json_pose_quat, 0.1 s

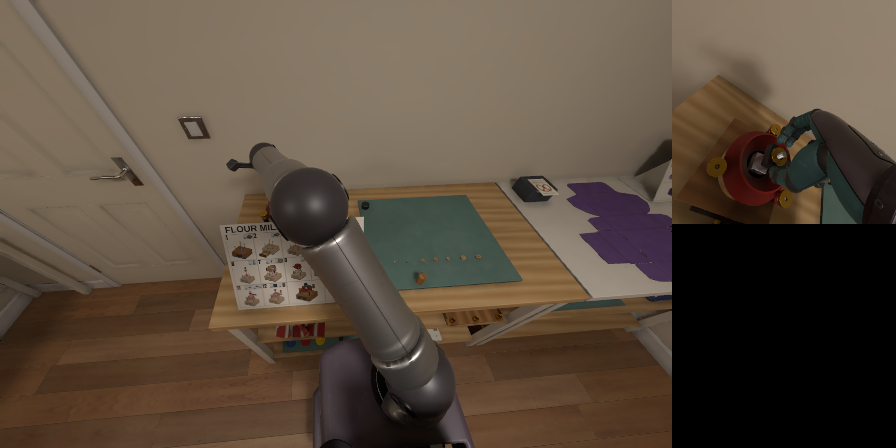R 643 304 225, 0 1 -100, 100 -3 0, 36, tips 15 21 125, 23 71 125, 6 74 125, -10 41 61, -21 40 54. Base. Camera 20 150 759, 65 -5 -76, -8 -100 0
{"arm": {"position": [0.643, 0.304, 0.225], "rotation": [0.006, -0.719, -0.695, -0.003], "gripper": 0.036, "thumb": [0.015, 0.021, 0.125], "index": [0.023, 0.071, 0.125], "middle": [0.006, 0.074, 0.125], "ring": [-0.010, 0.041, 0.061], "little": [-0.021, 0.040, 0.054]}, "base": [0.000, 0.000, 0.000]}

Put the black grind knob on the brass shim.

{"arm": {"position": [0.645, 0.299, 0.238], "rotation": [0.006, -0.719, -0.695, -0.002], "gripper": 0.046, "thumb": [0.015, 0.016, 0.125], "index": [0.023, 0.078, 0.125], "middle": [0.006, 0.077, 0.125], "ring": [-0.010, 0.040, 0.066], "little": [-0.021, 0.039, 0.059]}}
